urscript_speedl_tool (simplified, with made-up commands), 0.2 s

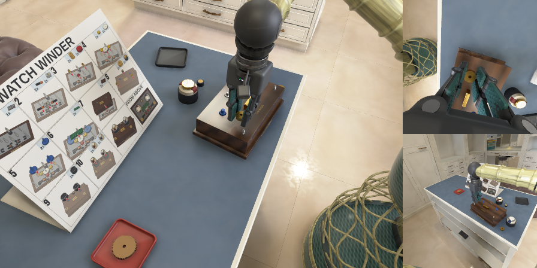R 110 541 535, -1 100 0, -85 -1 52, 22. Base. Camera 653, 2 76 65, 100 -3 0

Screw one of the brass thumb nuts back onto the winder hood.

speedl(in_tool([-0.003, -0.060, 0.026, 0.00, 0.00, 0.00]), a=5)
rq_move(233)
set_base([0.000, 0.000, 0.00])
